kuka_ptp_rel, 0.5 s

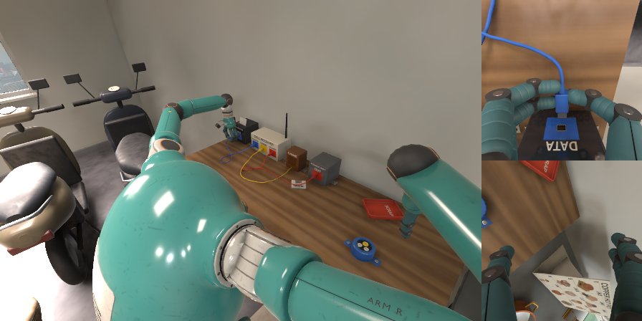R joints 61 111 -21 131 -100 77 -106, 469 -382 200, 59 -20 -78, 72 -30 62, 126, tips 0 -75 146, 12 74 147, -12 74 147. L joints 85 88 -68 69 99 -85 -91, 524 539 34, 0 0 -100, 5 100 0, 8, tips 0 14 129, 12 -9 130, -12 -13 131. Torso joints 420. Base. Camera -81 -408 622, 48 69 -55, 78 -61 -8

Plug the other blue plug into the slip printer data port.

L: PTP_REL {A1 0.47, A2 -1.51, A3 0.22, A4 -2.46, A5 -0.08, A6 -0.51, A7 -1.44}
L: GRIP(0.0)
